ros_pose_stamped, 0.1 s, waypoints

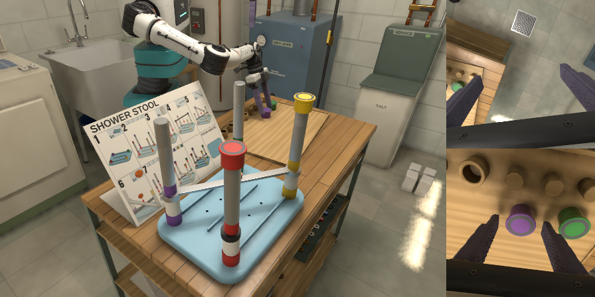R 517 -66 50, 31 -13 -94, 39 92 0, 71. L 420 308 340, 0 0 -100, 0 100 0, 128. Base. Camera 504 -1269 618, -12 82 -55, 99 15 0
right_pose: {position: {x: 0.5170, y: -0.0661, z: 0.0503}, orientation: {x: 0.197, y: 0.965, z: -0.033, w: 0.168}}
right_gripper: {position: 0.0709}
left_pose: {position: {x: 0.4199, y: 0.3081, z: 0.3404}, orientation: {x: -0.001, y: 1.000, z: 0.000, w: 0.000}}
left_gripper: {position: 0.1280}
base: {forward: 0.0000, left: 0.0000, turn_left: 0.000}

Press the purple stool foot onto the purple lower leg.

right_pose: {position: {x: 0.5228, y: -0.0679, z: 0.0343}, orientation: {x: 0.195, y: 0.965, z: -0.038, w: 0.171}}
left_pose: {position: {x: 0.4208, y: 0.3074, z: 0.3402}, orientation: {x: -0.001, y: 1.000, z: 0.000, w: 0.000}}
